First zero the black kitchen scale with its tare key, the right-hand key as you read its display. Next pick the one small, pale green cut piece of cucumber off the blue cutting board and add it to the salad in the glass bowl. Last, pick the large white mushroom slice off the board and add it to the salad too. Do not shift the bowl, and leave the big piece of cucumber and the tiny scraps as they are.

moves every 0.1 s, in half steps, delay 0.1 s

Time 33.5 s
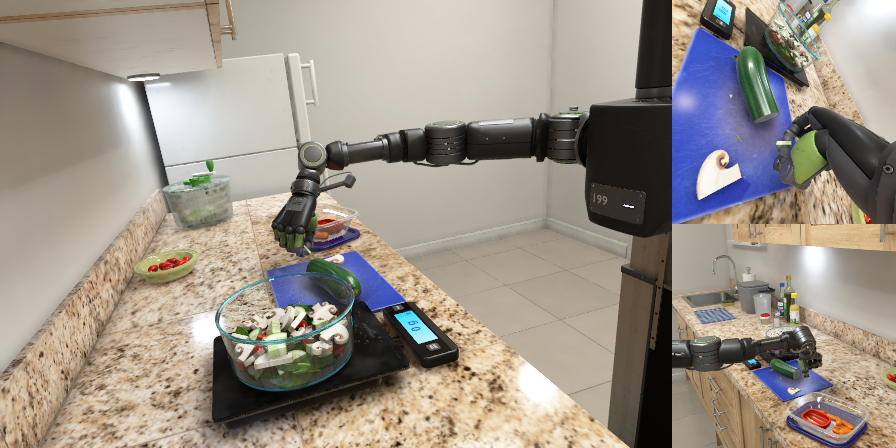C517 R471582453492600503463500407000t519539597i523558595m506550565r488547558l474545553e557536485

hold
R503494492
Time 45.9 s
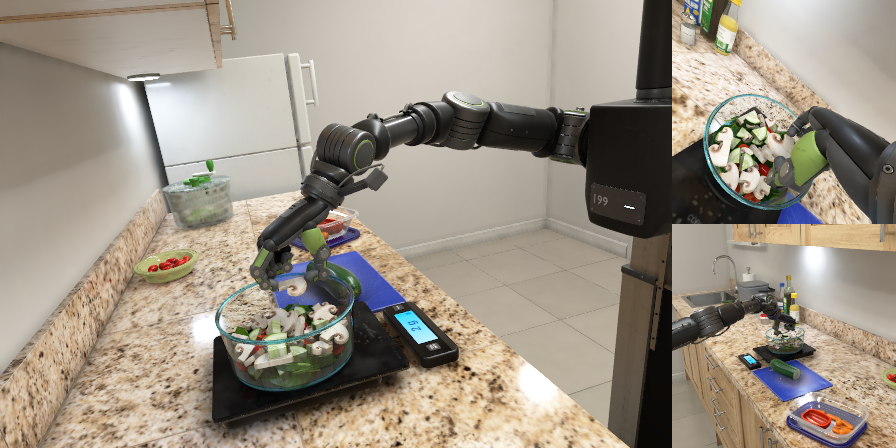C517 R476565376498599483408491462024t518523597i520577598m506550566r488546560l474544555e556522450

R499520486t500501500i500499500
Rt500499500i500501500
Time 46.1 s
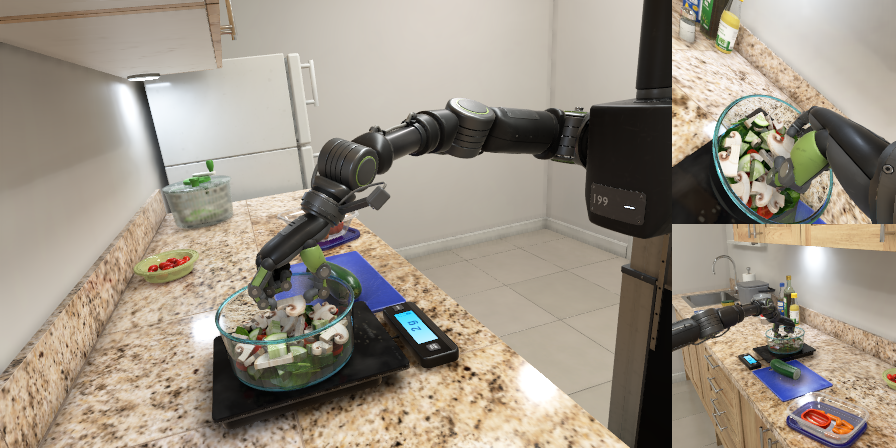C517 R475569373497599483408490463024t518523597i520576598m506550566r488546560l474544555e556525446

Rt500498500i500502500
Rt500497500i500502500
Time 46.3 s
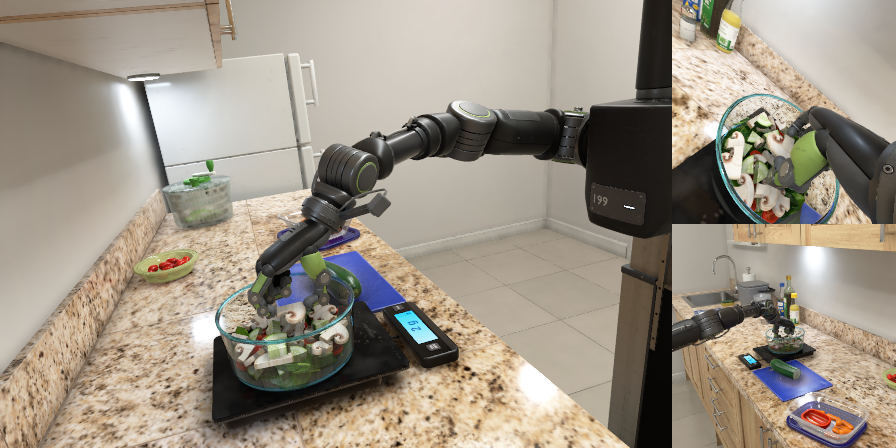C517 R475570372496598483408490463024t518523597i519577598m506550566r488546560l474544555e556526445

Rt500497500i500503500
Rt500497501i499504500m500500502r500500502l500500501
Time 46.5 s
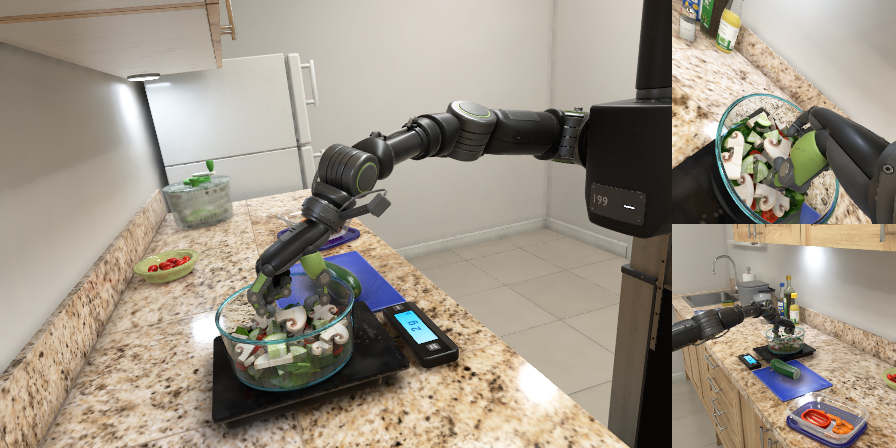C517 R475570372496598483408490463027t518522597i519578598m506550566r488546560l474544555e556526445

Rm500500503r500500503l500500502
Ri500502499m500500504l500500503
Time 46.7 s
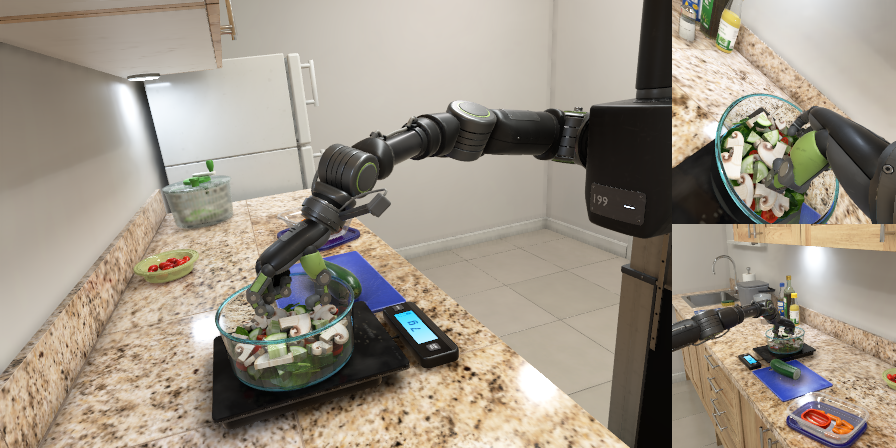C517 R475570372496598483408490463029t518520598i519580598m506550566r488546560l474544555e556526445

Rt500499500m500500503r500500502
hold
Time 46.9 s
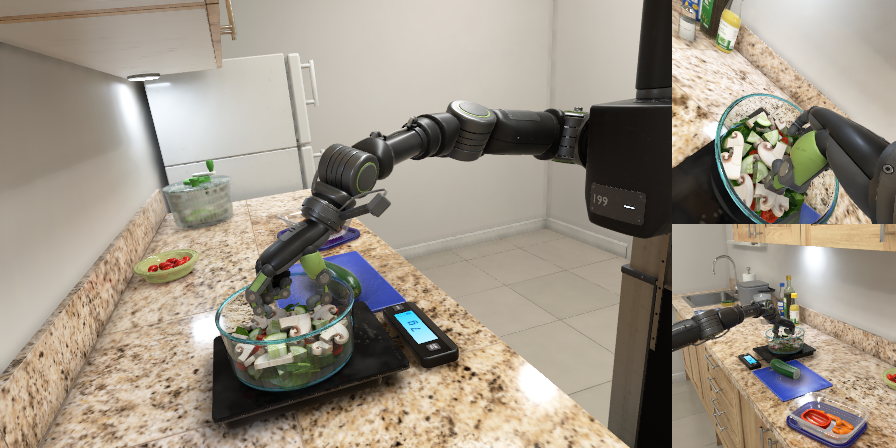C517 R475570372496598483408490463031t518519598i519582598m506550568r488546562l474544556e556526445

Rm500500501
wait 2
R504474500
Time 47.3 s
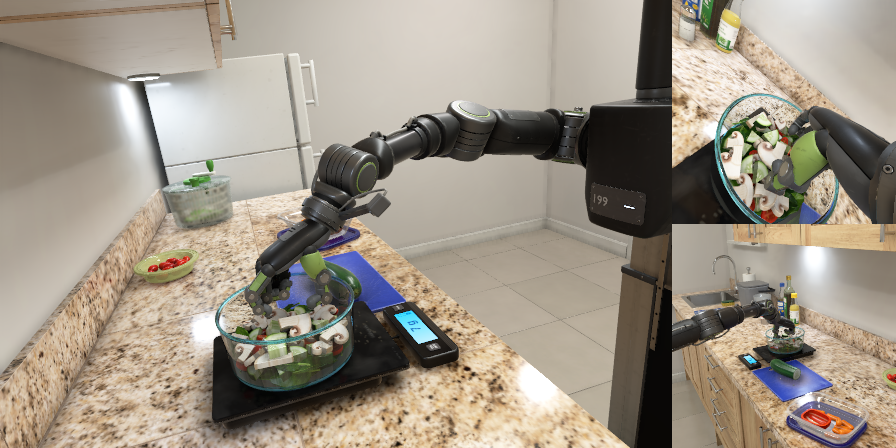C517 R475570372496598483408490463032t518518598i519582597m506550570r488546563l474544558e556526445

R506446501t500497503i499503504
R514418505t498492510i497508510
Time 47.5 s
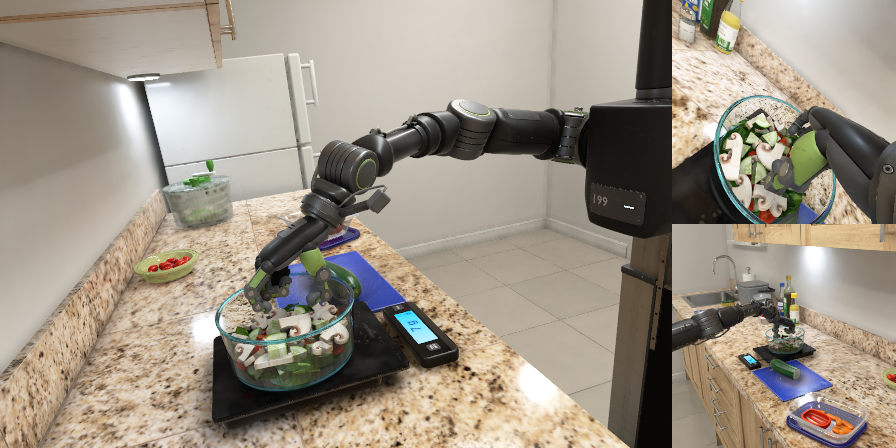C517 R475568372496598483408490463032t518518598i519582597m506550570r488546563l474544558e557525445

R525406512502502500500t498488514i498511513
R546412526504504498500t498483511i499510508e508442549
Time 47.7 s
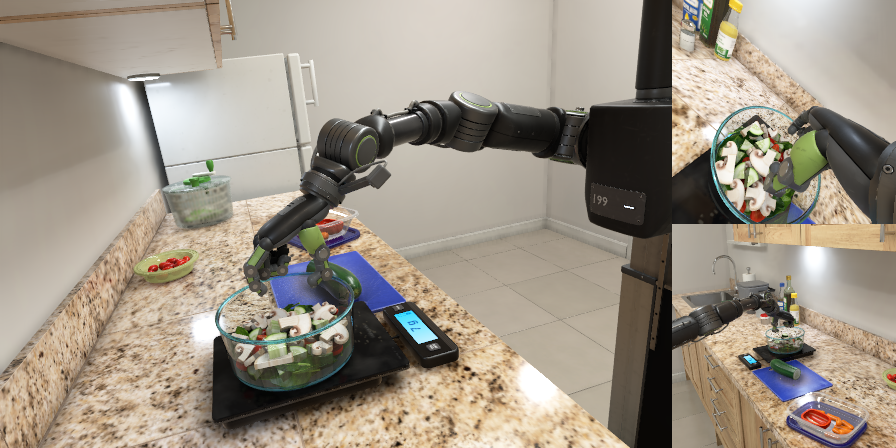C517 R476559373496598483408490463040t517514605i517589605m506550570r488546563l474544558e557522446

R567428540508504497500i501506502e512438571
R580444549508506497500t500492502i500505499e519438582
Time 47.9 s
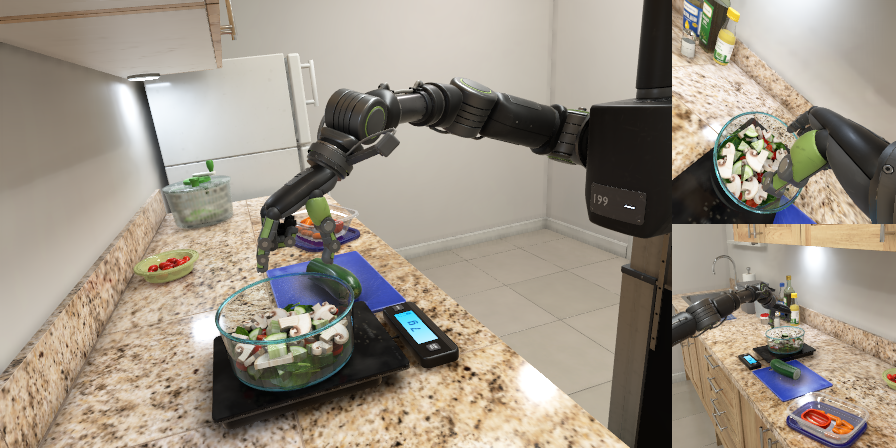C517 R481551376496599485407491464053t516503612i517596610m506550570r488546563l474544558e558516450

R584456550508506497500i500504499e525444575
R573468541508506497500e525458558
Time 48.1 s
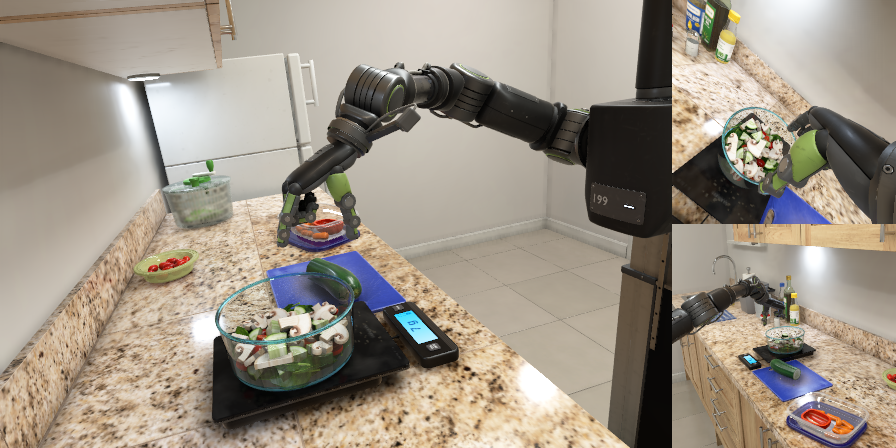C517 R489546382496599488406492466060t516499613i517599609m506550570r488546563l474544558e560509458

R556478529506504497500e518472540
R531488517
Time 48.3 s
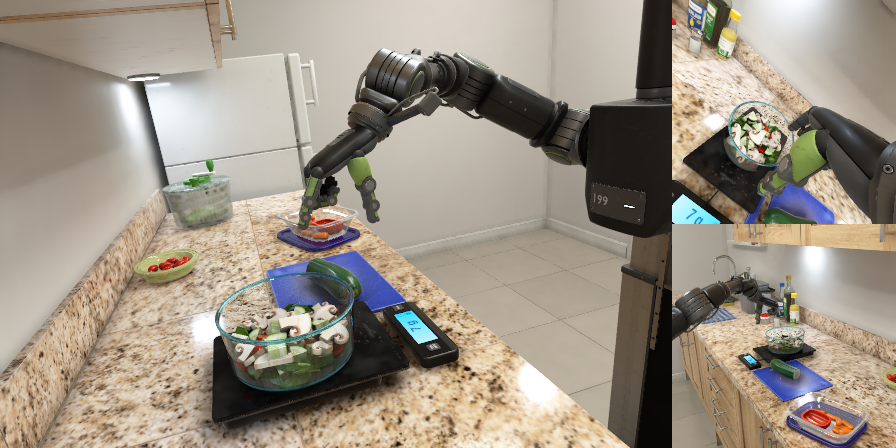C517 R496542386497599490406494468061t516498613i517600609m506550570r488546563l474544558e562504465

R512496505502500498500
hold
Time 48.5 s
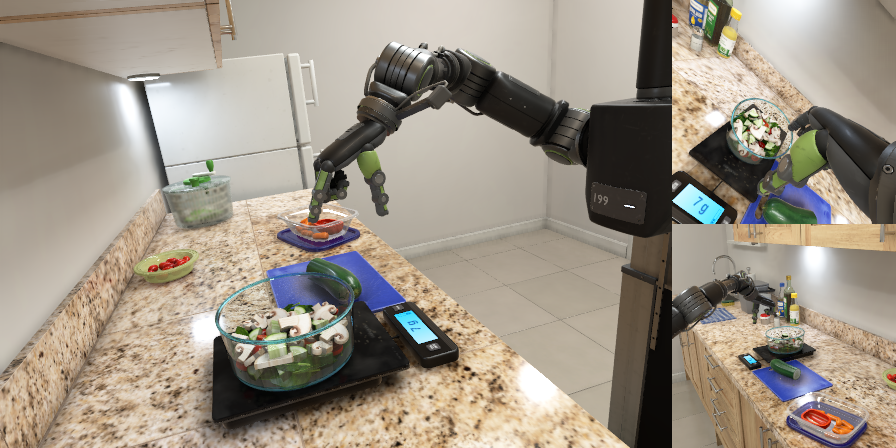C517 R498542387497600491405495468061t516498613i517600609m506550570r488546563l474544558e564502468

hold
hold
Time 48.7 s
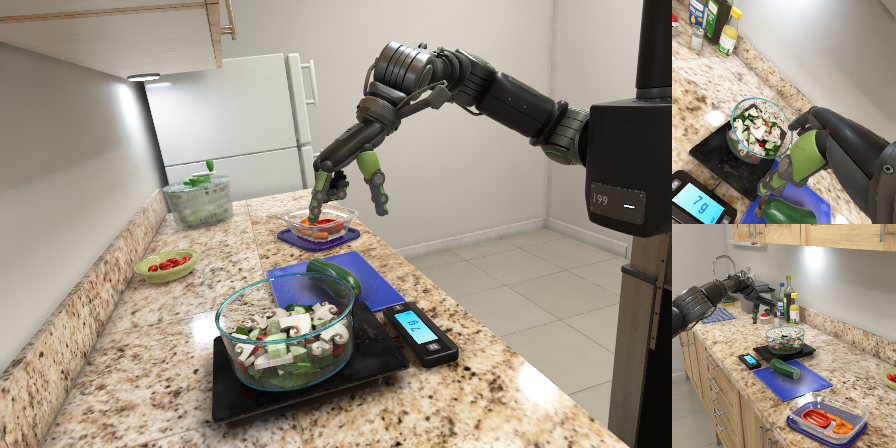C517 R498542387498600491405495468061t516498614i517600609m506550570r488546563l474544558e564502468

hold
hold
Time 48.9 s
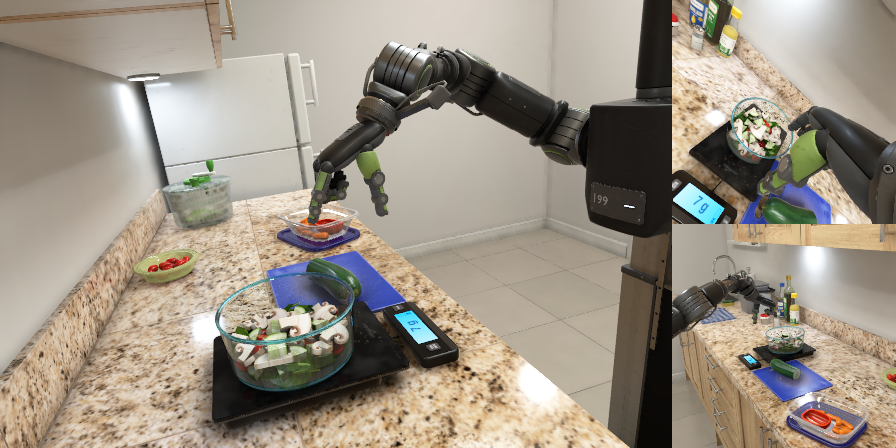C517 R498542387498600491405495468061t516498614i517600609m506550570r488546563l474544558e564502468

hold
hold
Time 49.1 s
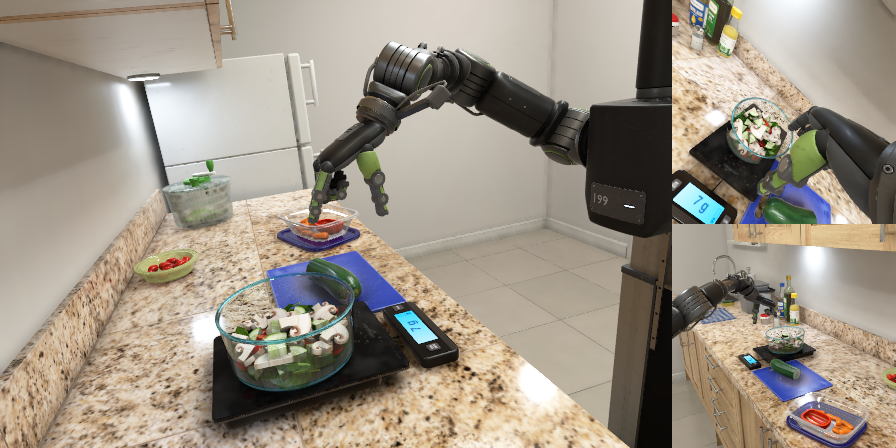C517 R498542387498600491405495468061t516498614i517600609m506550570r488546563l474544558e564503468

hold
hold
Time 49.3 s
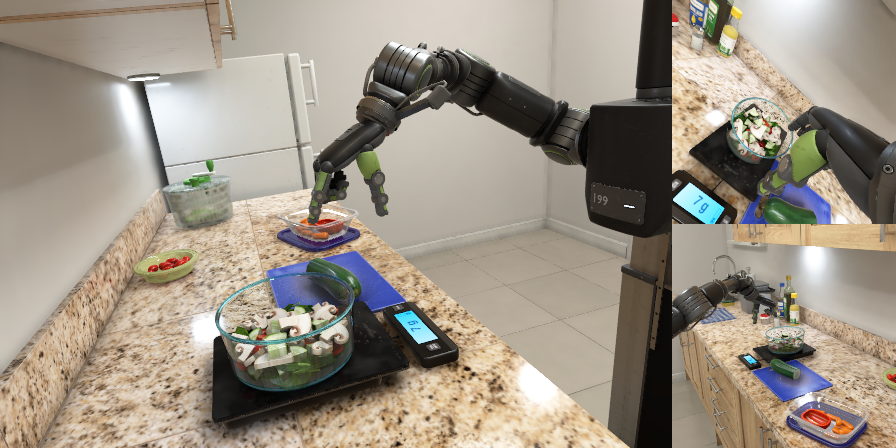C517 R498542387498600491405495468061t516498614i517600609m506550570r488546563l474544558e564503468

hold
hold
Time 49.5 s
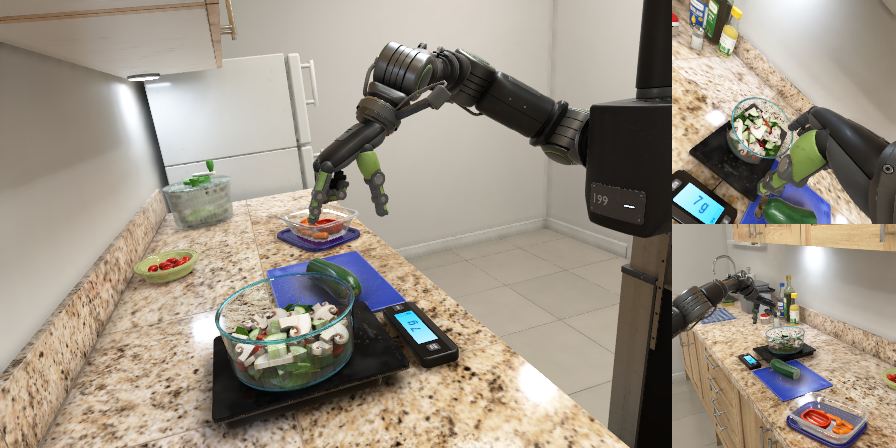C517 R498542387498600491405495468061t516498614i517600609m506550570r488546563l474544558e564503468

done
